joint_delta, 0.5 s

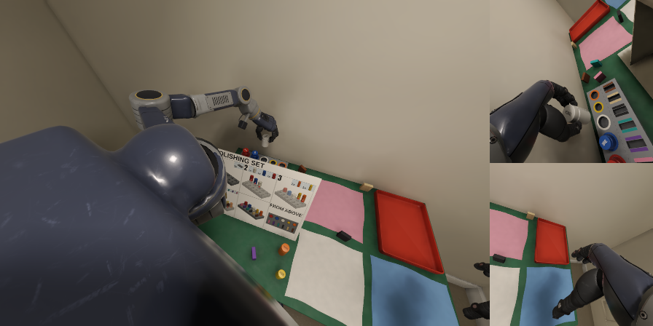R joints 60 56 -63 119 43 -98 34, 461 -239 310, 0 0 -100, 100 0 0, 96, tips 15 -12 123, 21 106 124, 4 106 125, -13 107 122, -28 104 102. L joints 79 85 -102 73 121 -52 -72, 501 440 207, 12 9 -99, -67 75 -1, 27, tips 15 -26 124, 24 -67 125, 6 -67 125, -10 -43 56, -22 -42 51. Torso joints 665. Base. Head 52 52. Camera 80 60 739, 38 48 -79, 79 -62 0

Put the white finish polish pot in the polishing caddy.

R498503504500504497502500 L473441489441483519456485t502482495i498511497m500507497r500500500l501500500 T498 B500500500
